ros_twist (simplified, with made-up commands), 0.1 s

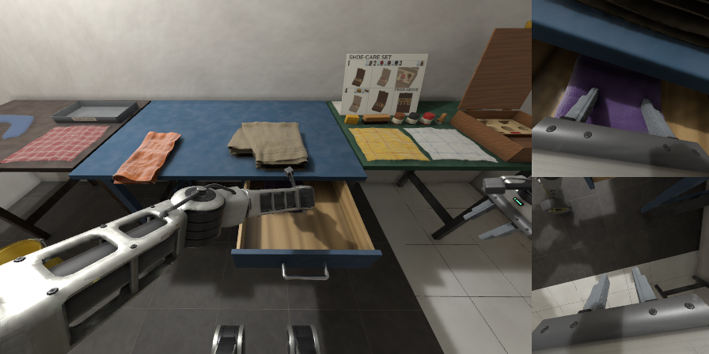R 338 -512 862, 9 0 -100, 100 0 9, 40. L 563 -92 697, 65 5 -76, 8 -100 0, 75. Base. Head 0 45. Camera 121 0 1244, 71 0 -71, 0 -100 0

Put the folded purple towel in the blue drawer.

right_twist: {linear: {x: 0.000, y: 0.000, z: 0.000}, angular: {x: 0.00, y: 0.00, z: 0.00}}
right_gripper: {position: 0.040}
left_twist: {linear: {x: -0.078, y: 0.009, z: 0.106}, angular: {x: 0.00, y: 0.12, z: 0.01}}
left_gripper: {position: 0.075}
cmd_vel: {linear: {x: 0.000, y: 0.000}, angular: {z: 0.00}}
head: {pan: 0.00, tilt: 0.00}
